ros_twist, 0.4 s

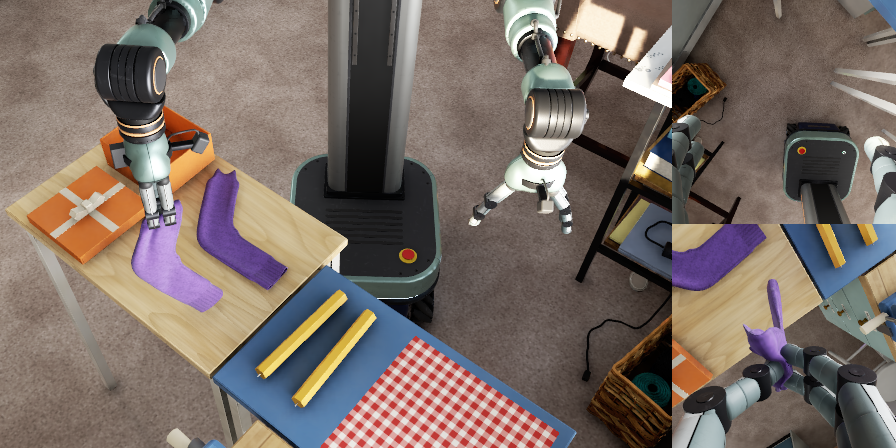R 651 -319 255, 15 0 -99, 92 36 14, 0, tips 0 -8 146, 12 5 147, -12 5 147. L 544 237 142, 0 0 -100, 0 -100 0, 126, tips 0 75 145, 12 -74 147, -12 -74 147. Base. Camera 1325 -50 1078, -63 -1 -78, -3 100 1

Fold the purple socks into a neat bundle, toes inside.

right_twist: {linear: {x: -0.037, y: 0.076, z: 0.027}, angular: {x: 0.00, y: 0.02, z: -0.02}}
right_gripper: {position: 0.000}
right_thumb: {thumb_x: 0.000, thumb_y: 0.000, thumb_z: 0.000}
right_index: {index_x: 0.000, index_y: 0.000, index_z: 0.000}
right_middle: {middle_x: 0.000, middle_y: 0.000, middle_z: 0.000}
left_twist: {linear: {x: 0.000, y: 0.000, z: 0.000}, angular: {x: 0.00, y: 0.00, z: 0.00}}
left_gripper: {position: 0.126}
left_thumb: {thumb_x: 0.000, thumb_y: 0.000, thumb_z: 0.000}
left_index: {index_x: 0.000, index_y: 0.000, index_z: 0.000}
left_middle: {middle_x: 0.000, middle_y: 0.000, middle_z: 0.000}
cmd_vel: {linear: {x: 0.000, y: 0.000}, angular: {z: 0.000}}
